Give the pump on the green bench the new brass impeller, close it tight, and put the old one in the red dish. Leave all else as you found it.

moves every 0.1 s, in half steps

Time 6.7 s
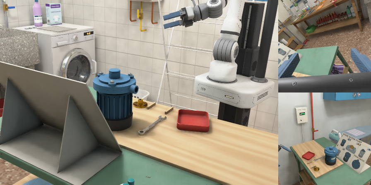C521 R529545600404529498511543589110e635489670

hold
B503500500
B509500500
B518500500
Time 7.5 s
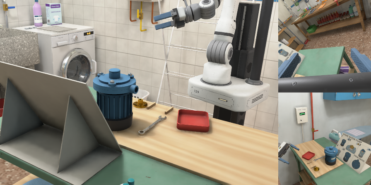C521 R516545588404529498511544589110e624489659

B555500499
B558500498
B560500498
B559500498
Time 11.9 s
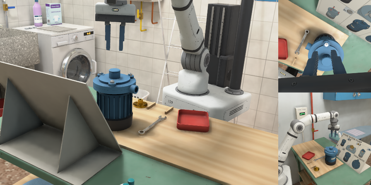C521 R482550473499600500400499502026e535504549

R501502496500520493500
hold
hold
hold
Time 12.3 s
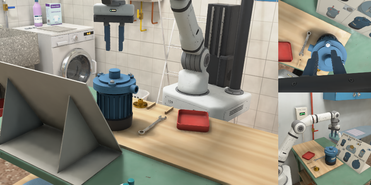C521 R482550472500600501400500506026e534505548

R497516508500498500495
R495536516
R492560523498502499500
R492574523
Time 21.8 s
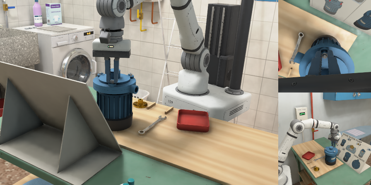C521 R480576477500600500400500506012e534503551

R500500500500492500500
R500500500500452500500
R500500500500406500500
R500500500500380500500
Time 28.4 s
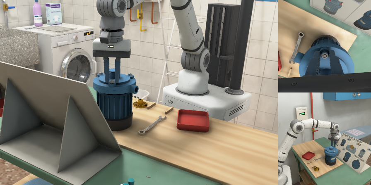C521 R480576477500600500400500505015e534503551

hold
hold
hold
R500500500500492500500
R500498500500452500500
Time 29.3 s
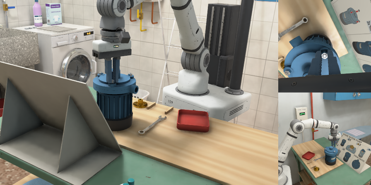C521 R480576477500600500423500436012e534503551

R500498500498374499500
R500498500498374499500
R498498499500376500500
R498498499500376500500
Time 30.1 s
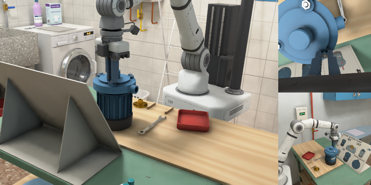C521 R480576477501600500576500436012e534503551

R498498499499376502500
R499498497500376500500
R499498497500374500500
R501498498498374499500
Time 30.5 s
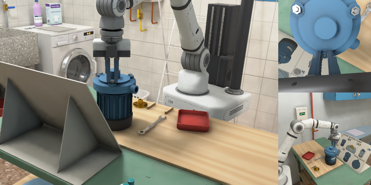C521 R480576478500600501599500517012e534503551

R501498498498374499500
R501498498498376499500
R501498498498376499500
R501498498498374499500
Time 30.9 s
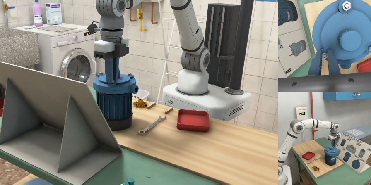C521 R479576477500600501551499586012e534503551

R501498498498374499500
R501498498498374499500
R501500498498384499500
R500500500498424499500
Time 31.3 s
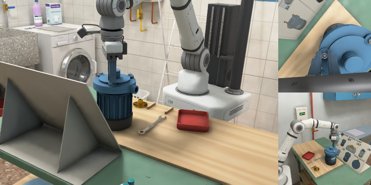C521 R479576477500600501468499595012e534503551

R500500500500468500500
hold
hold
R500500500499500502510
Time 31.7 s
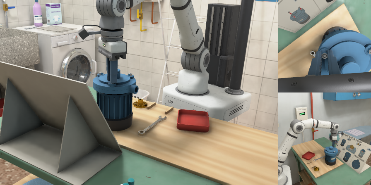C521 R479576477500600501455499589012e534503551

R500500500499500502509
hold
hold
R502498501500508500500
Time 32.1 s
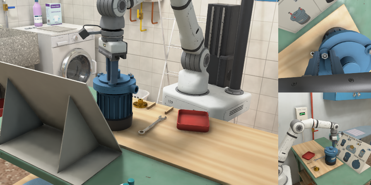C521 R479576477499600500455499589021e534503551

R502498501500548500500
R500500500500594500500
R500500500500620500500
R500500500500624500500
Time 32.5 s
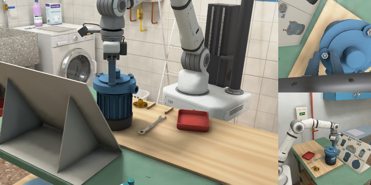C521 R480576477500600500496500600021e534503551

R502498501500624500500
R500500500500626500500
R500500500500626500500
R500500500500626500500
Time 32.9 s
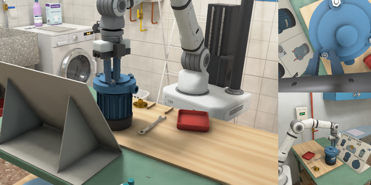C521 R480576477500600500581500559021e534503551

R500498500500624500500
R500500500500624500500
R500500500500626500500
R502500501500626500500
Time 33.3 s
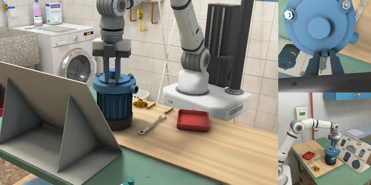C521 R480576477500600500597500476021e534503551

R500498500500624500500
R500500500500624500500
R500500500500626500500
R500500500500626500500
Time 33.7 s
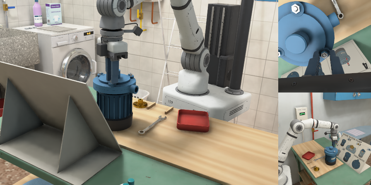C521 R480576477500600500544500410021e534503551

R500498500500626500500
R500500500500624500500
R500500500500624500500
R502500501500624500500
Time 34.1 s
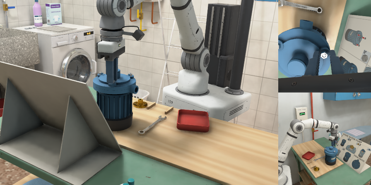C521 R480576477500600500460500408021e534503551

R502498501500626500500
R500498500500626500500
R500500500500626500500
R500500500500616500500
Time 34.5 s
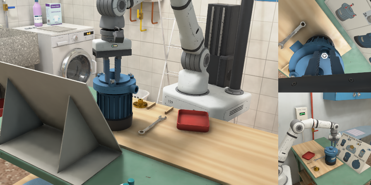C521 R480576477500600500404500472021e534503551

R499500502500576500500
R499498502500532500500
R500500500
hold
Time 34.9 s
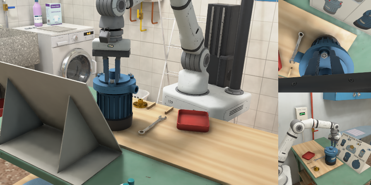C521 R479576477500600500400500506021e534503551

hold
R500500500500500500479
hold
hold
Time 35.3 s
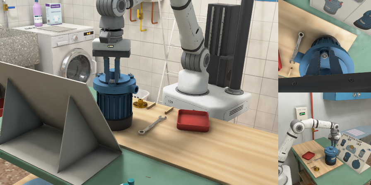C521 R480576477500600500400500506013e534503551

hold
hold
hold
R500498500499474502500
R500498500499428502500
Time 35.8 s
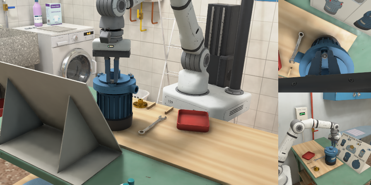C521 R480576477500600500400500500012e534503551

R500498500500390500500
R499498502500376500500
R499498502500376500500
R499498502500376500500
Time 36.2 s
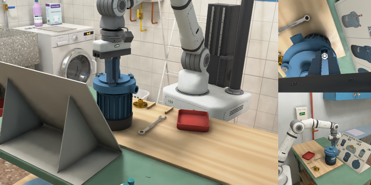C521 R480576477500600500423500436012e534503551

R499498502500374500500
R498498499500374500500
R498498499498376499500
R498498499498376499500
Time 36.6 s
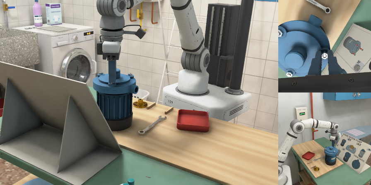C521 R480576477500600500510500401012e534503551

R498498499497374501500
R498498499497374501500
R498498499497374501500
R498498499500376500500
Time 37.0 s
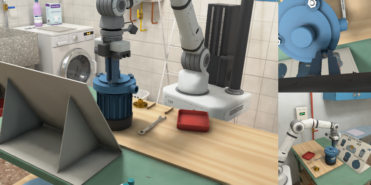C521 R480576478501600500583500444012e534503551

R499498497500376500500
R499498497500374500500
R499498497497374501500
R499498497498374499500
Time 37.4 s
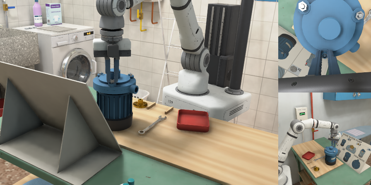C521 R480576478500600501596500528012e534503551

R501498498498376499500
R501498498498376499500
R501498498498374499500
R501498498498374499500
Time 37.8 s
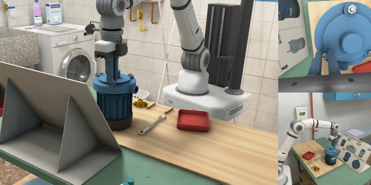C521 R479576477500600501551499586012e534503551

R501498498498374499500
R501498498498376499500
R503498499498402499500
R503498499500448500500
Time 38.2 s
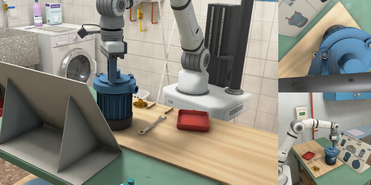C521 R479576477500600501461499592012e534503551

R502498501500484500500
hold
hold
R502498501500500500510
R502498501500500500509
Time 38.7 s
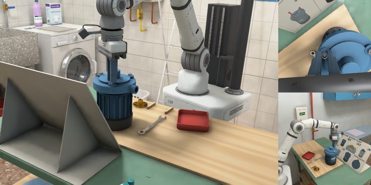C521 R479576477500600501455499589012e534503551

hold
hold
R500500500500508500500
R500500500500550500500
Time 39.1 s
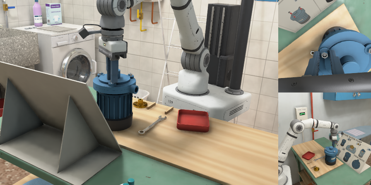C521 R480576477500600501456499590021e534503551

R500500500500594500500
R500500500500620500500
R500500500500624500500
R500500500500624500500
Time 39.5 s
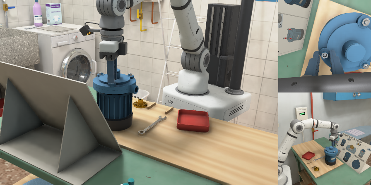C521 R480576477500600500528500596021e534503551

R500500500500624500500
R500500500500626500500
R500500500502626501500
R500498500502626501500
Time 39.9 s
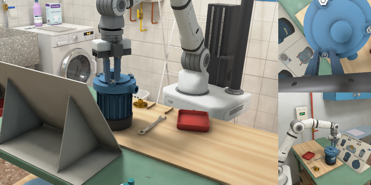C521 R480576477500600500591500540021e534503551

R500500500500624500500
R502500501500624500500
R501500503500626500500
R500498500500626500500
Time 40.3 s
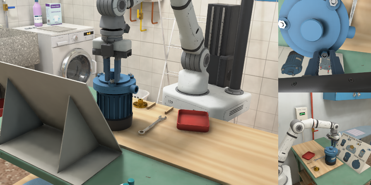C521 R480576477500600500590500456021e534503551

R500498500500626500500
R500500500500624500500
R500500500500624500500
R500500500500624500500
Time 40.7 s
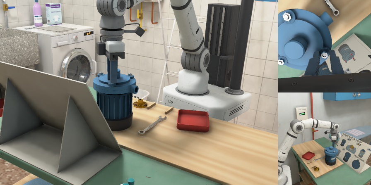C521 R480576477500600500524500403021e534503551

R500500500500626500500
R500500500500626500500
R500500500500626500500
R502498501500624500500
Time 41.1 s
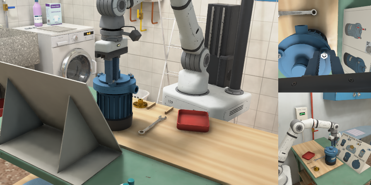C521 R479576477500600500441500419021e534503551

R502498501500624500500
R500500500500626500500
R500500500500618500500
R500500500500576500500
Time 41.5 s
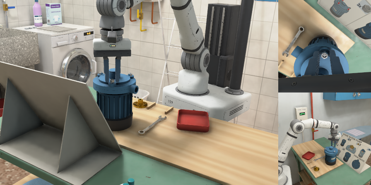C521 R480576477500600500400500492021e534503551

R500498500500532500500
hold
R500500500
hold
R502500501500498500479
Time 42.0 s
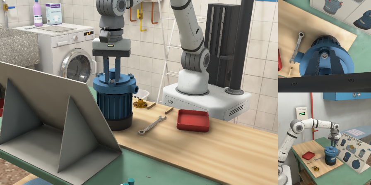C521 R480576477500600500400500506021e534503551

hold
hold
hold
hold
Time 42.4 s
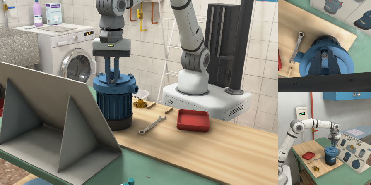C521 R480576477500600500400500505012e534503551

hold
R500498500500474500500
R500498500500428500500
R500498500500392500500
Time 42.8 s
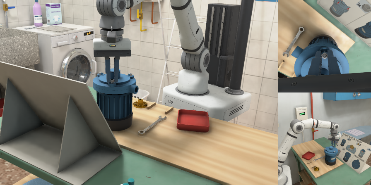C521 R480576477500600500403500474012e534503551

R500498500500378500500
R500498500498376499500
R500498500498374499500
R500498500498374499500
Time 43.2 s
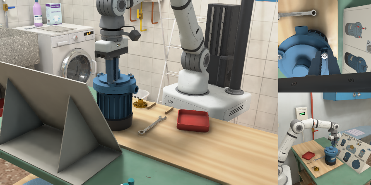C521 R480576477500600500448500415012e534503551

R500498500499374502500
R500498500499376502500
R500498500500376500500
R500498500498376499500
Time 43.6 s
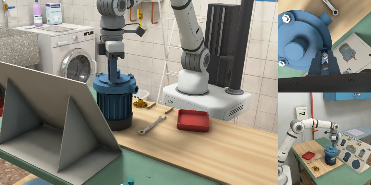C521 R480576477500600500542500409012e534503551

R500498500498374499500
R498498499500374500500
R498498499500374500500
R500498500500376500500
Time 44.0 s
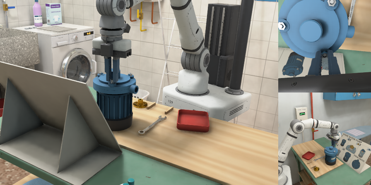C521 R480576477500600500593500463012e534503551

R500498500500376500500
R501498498500374500500
R501498498497374501500
R501498498498374499500
